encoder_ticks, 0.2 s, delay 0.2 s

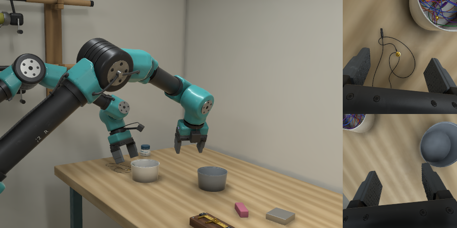R joints -3 41 72 1 54 -58, 759 -240 166, 22 36 -91, 85 -52 0, 70. L joints -11 54 71 2 48 -65, 767 98 55, 11 -39 -91, -96 -29 1, 93. Camera -269 -1137 521, 71 68 -17, 69 -72 3
2009,2519,2872,2063,2658,1387,70,1928,2660,2861,2075,2593,1307,93

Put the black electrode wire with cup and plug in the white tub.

2008,2519,2872,2062,2658,1387,70,1938,2680,2863,2083,2574,1271,93
